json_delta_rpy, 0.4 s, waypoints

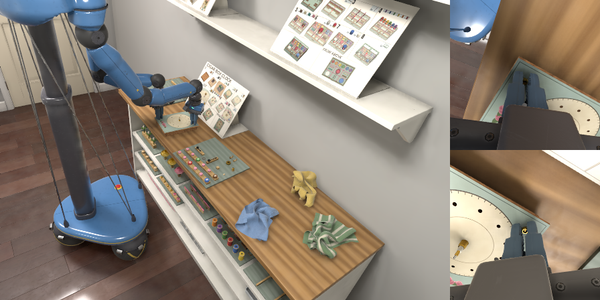R 540 -21 845, 0 0 -100, 80 -60 0, 8. L 361 69 845, 0 0 -100, 86 51 0, 8. Base. Camera 120 -1501 1862, 31 73 -61, 94 -32 10

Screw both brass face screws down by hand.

{"right": {"position": {"x": -0.2, "y": 0.3, "z": -1.3}, "rotation": {"roll": 0.0, "pitch": 0.0, "yaw": -44.2}, "grip": 0.00}, "left": {"position": {"x": 0.2, "y": 0.1, "z": -1.3}, "rotation": {"roll": 0.0, "pitch": 0.0, "yaw": -43.7}, "grip": 0.00}}
